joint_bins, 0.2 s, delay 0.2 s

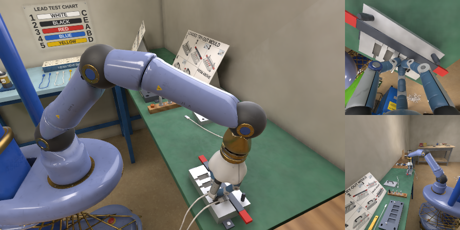R joints 24 39 -2 72 3 77 49, 530 -213 43, -13 9 -99, 24 -96 -12, 2, tips 0 -12 146, 2 3 145, -10 3 145. Torso joints 427. Base. Camera 387 -556 532, 7 83 -55, 99 -11 -4

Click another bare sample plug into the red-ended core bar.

128 128 128 128 128 128 128 6 128 128 128 128 128 128 128 128 128 128 128 128 128
